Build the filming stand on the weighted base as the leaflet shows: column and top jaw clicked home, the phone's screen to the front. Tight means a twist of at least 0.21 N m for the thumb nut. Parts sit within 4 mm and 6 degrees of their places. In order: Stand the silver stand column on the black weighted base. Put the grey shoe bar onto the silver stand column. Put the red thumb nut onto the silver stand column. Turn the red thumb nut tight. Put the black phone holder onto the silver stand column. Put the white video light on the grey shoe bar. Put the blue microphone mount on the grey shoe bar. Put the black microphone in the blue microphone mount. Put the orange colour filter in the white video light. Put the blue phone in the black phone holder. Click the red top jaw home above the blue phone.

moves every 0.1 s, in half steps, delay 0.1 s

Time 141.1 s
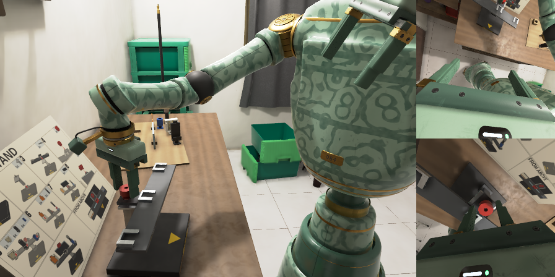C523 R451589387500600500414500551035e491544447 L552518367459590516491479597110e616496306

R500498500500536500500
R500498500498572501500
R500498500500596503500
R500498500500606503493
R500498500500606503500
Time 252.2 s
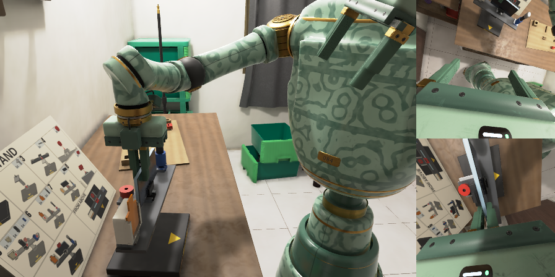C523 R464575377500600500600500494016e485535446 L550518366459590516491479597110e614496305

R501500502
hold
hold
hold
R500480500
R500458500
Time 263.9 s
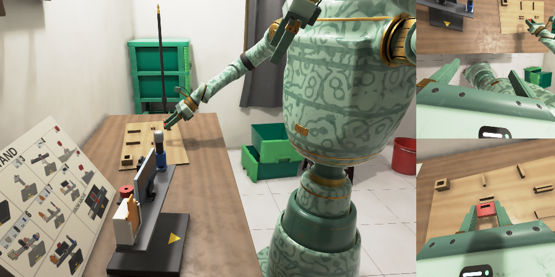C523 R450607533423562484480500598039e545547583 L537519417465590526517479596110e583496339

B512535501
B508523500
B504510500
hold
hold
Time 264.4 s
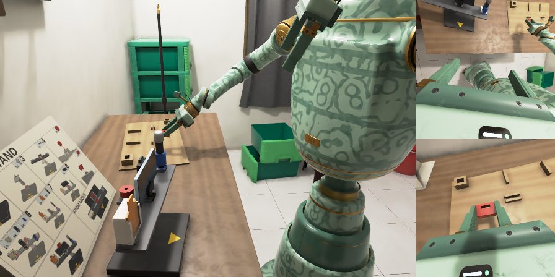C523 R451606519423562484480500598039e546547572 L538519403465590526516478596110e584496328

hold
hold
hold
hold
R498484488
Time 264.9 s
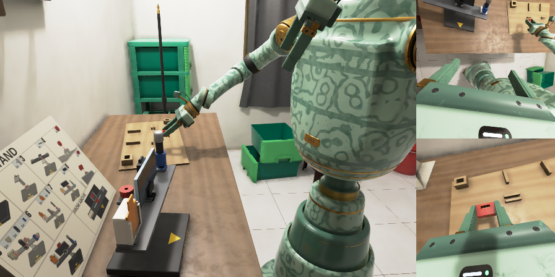C523 R451607519423562484479500598039e546547572 L538518403465590526516479596110e584496328

R497468474
R498452453499500498500
R498444434499500496500
R500436415495500491500
R502434401490500485500
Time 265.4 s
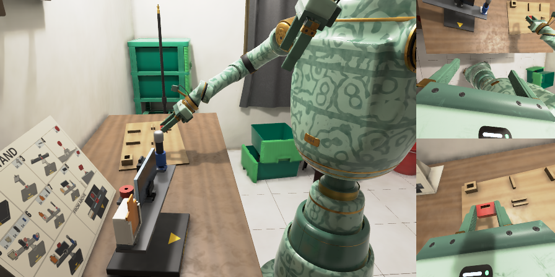C523 R451594505425564483480502598039e539547569 L538518404465590526516479596110e584496328

R505432393486498480500
R507436388485498476500e440538433
R510438386486498473500e432538416
R510440386487500472500e426528406
R512444387491502474500
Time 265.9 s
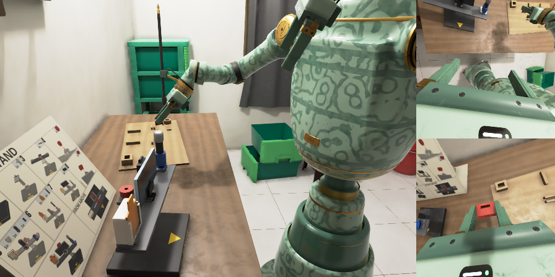C523 R453578478440575474480517597039e521556549 L538518404465590526516479596110e584496328

R512446387495504475500
R512448387502506480500
R510450389508508488500
R509450387513510497500
R508454390518512506500
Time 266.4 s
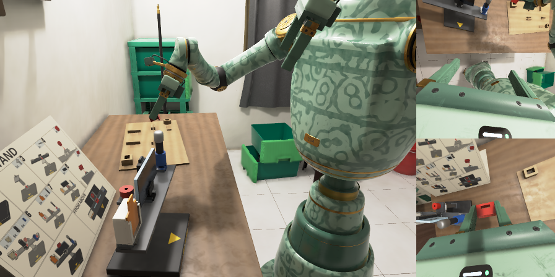C523 R456563444453586480490517598039e503551515 L538518403465590526516479596110e584496328

R509458387518514516500e479464360
R507460386516516523500e497466360
R508468383514514527500
R509474382512512531500
R511486380508508532500
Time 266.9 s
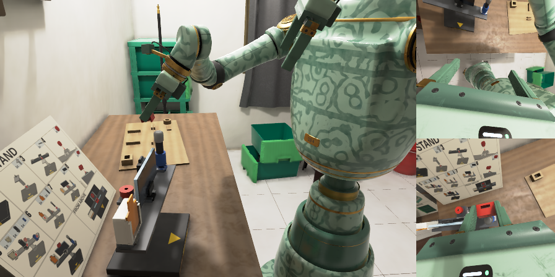C523 R458555415438578499501502600039e503540478 L538518403465590526516479596110e584496328

R511498383502506532500
R512516397500504526500
R511532419500500518500
R506540451498498510500
R504542479498498504500
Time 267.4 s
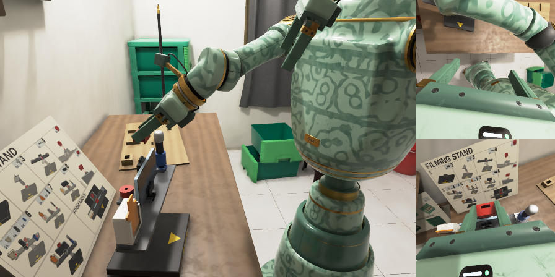C523 R461559387422562506507499600039e514533456 L538518403465590526516479596110e584496328

R500530497
hold
hold
hold
hold
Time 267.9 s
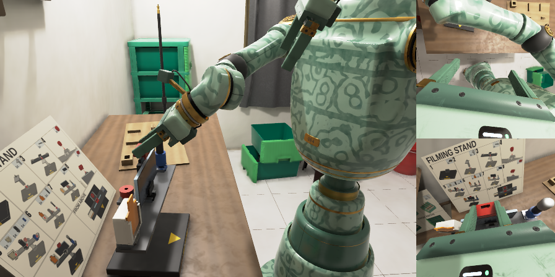C523 R461562387421562505506500600039e514534456 L538518403465590526516479596110e584496328

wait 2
R502502499497500500500
R502506499496500498500
R503510500497500497500
R503510500499498496500
R501510502
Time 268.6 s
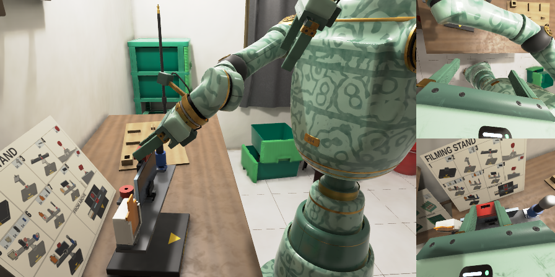C523 R461564386423563504506501600039e514535456 L538518403465590526516479596110e584496328

R501508502
R500508500
R500510500
R503510500
R503508500
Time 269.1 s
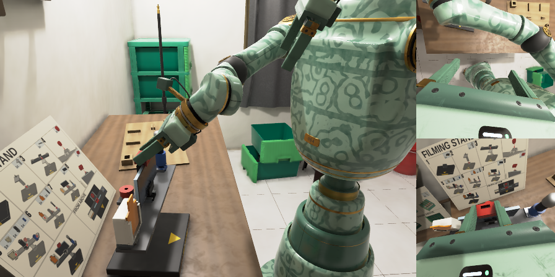C523 R461567387423563504506501600039e515536456 L538518403465590526516479596110e584496328

R502510499
R500514500499500498500
R500500500500500500500
R500500500500500497500
hold
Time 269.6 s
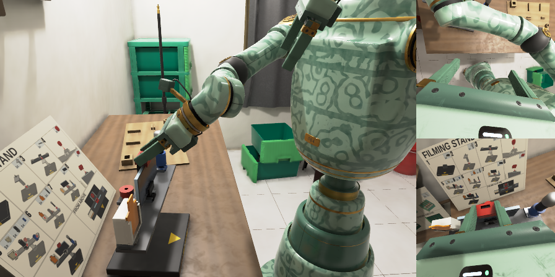C523 R461567387422563504506501600039e515536456 L538519403465590526516479596110e584496328

hold
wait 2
R502502499499500498500
R502506499
R502510499
R502514499
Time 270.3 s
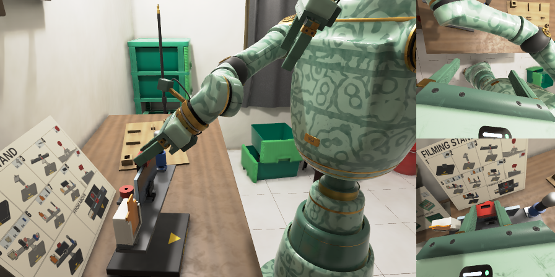C523 R461567387422563504506501600039e515536456 L538518404465590526516479596110e584496328

R502518499
R502524499
R502526499
R502532499
R499536498
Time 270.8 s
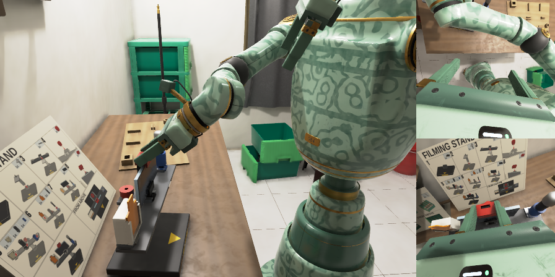C523 R462567387421561504506501600039e515536456 L538518404464590526516479596110e584496328

R499502498499500496500
R499502498
hold
hold
hold
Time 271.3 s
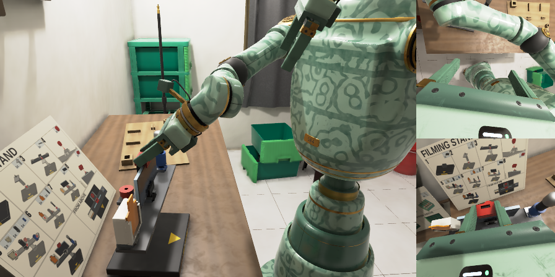C523 R462567386422563504506501600039e515536456 L538518403465590526516479596110e584496328

hold
R499500498499500496500
R499496498
hold
hold
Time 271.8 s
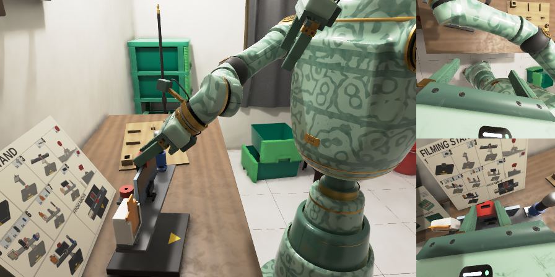C523 R461567386423564504506501600039e515536456 L538518403465590526516479596110e584496328

hold
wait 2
R502498499498500501521
R502500499
R501502502
hold
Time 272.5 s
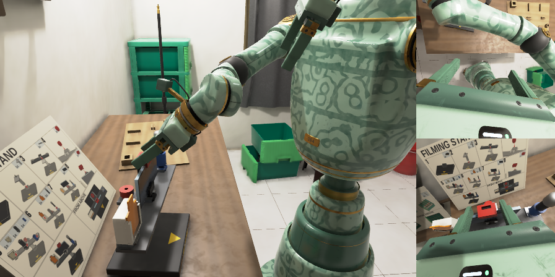C523 R461567386423564504506501600060e515536456 L538518403465590526516479596110e584496328

hold
hold
hold
hold
R520482499
R537464504
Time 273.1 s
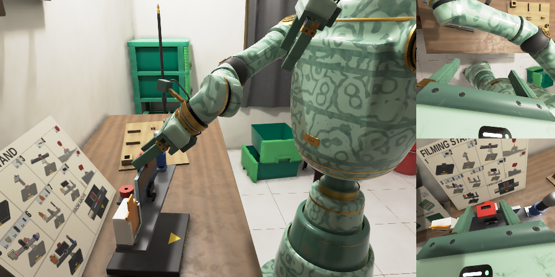C523 R463566386423564504506501600060e515536456 L538518403465590526516479596110e584496328

R530454527
R507450553
R480456573
R460464584
R453470588
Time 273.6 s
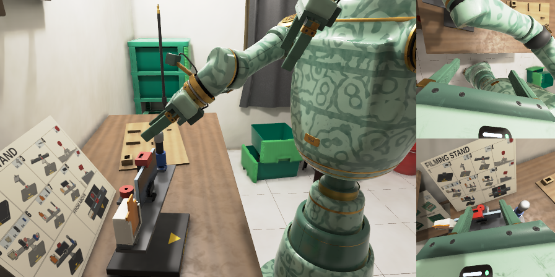C523 R462554401423564503505502600060e508541468 L538518403465590526516479596110e584496328

R453470585e464500570
R453472585
R455472581
R463478566
R474484547
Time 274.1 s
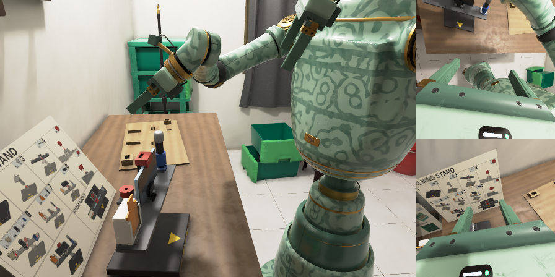C523 R450547422423563503505502600060e500541486 L538518404465590526516479596110e584496328

R486490524
R496496508
R501498502500502500500
hold
R500500500
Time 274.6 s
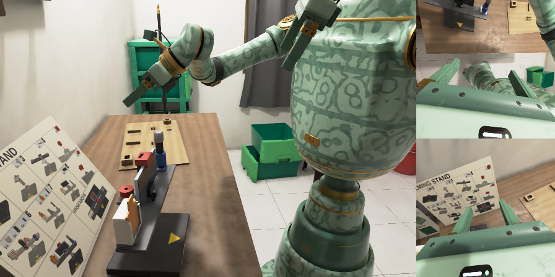C523 R448546425423564504506502600060e499541489 L538518403465590526516479596110e584496328

hold
R500498503
R495490522498498494500
R490482544496496488500
R488486571490492478500
R492498592482486468500
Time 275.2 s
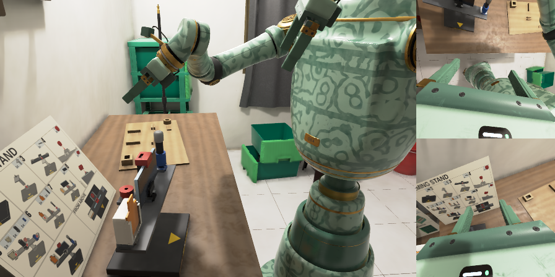C523 R447544431427568500504504600060e498541497 L538518403465590526516479596110e584496328

R499510604474482465500
R504518610472480469500
R507524613480482488500
R505528614494488508500e551534623
R502532620513498526500e560532611
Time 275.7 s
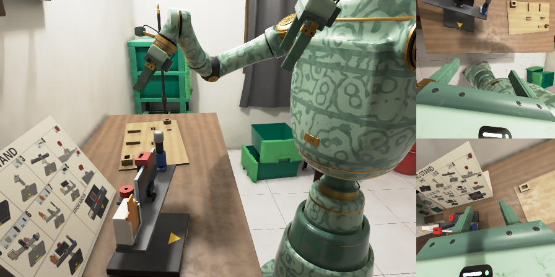C523 R447548460444579475490524597060e505547531 L538518404465590526516479596110e584496328

R496534619526504535500e563520603
R496532606525506531500e559504589
R495528592522504524500e553492575
R494520569514502514500
R495514548508502506500
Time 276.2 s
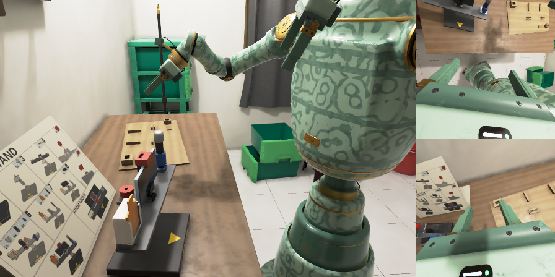C523 R446556488425565490489502599060e520547554 L538518404465590526516479596110e584496328

R497506525
R499502508
R501500502
hold
hold
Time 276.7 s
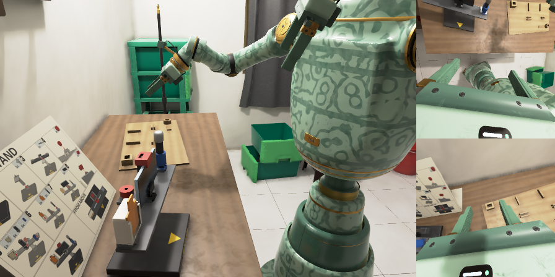C523 R445558493424564492490500600060e521546557 L538518403465590526516479596110e584496328

hold
hold
hold
hold
hold
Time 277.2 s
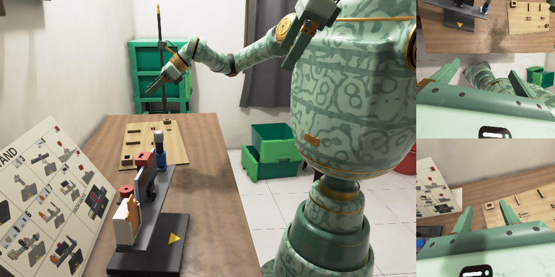C523 R445558493424564492490500600060e521546557 L538518403465590526516479596110e584496328

done
